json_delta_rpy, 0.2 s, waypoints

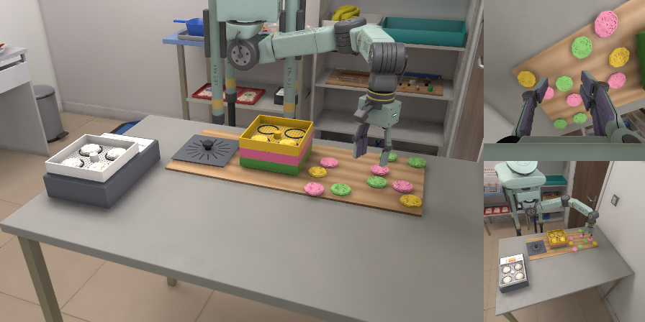R 692 389 115, 0 -1 -100, -63 -78 1, 57. Base. Camera 1719 247 656, -86 -16 -49, -17 99 -2

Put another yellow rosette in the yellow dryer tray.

{"arm": {"position": {"x": 21.5, "y": 47.5, "z": -25.3}, "rotation": {"roll": 0.5, "pitch": 0.0, "yaw": 3.9}, "grip": 0.47}, "base": {"forward": -0.1, "left": 0.2, "turn_left": 0.0}}
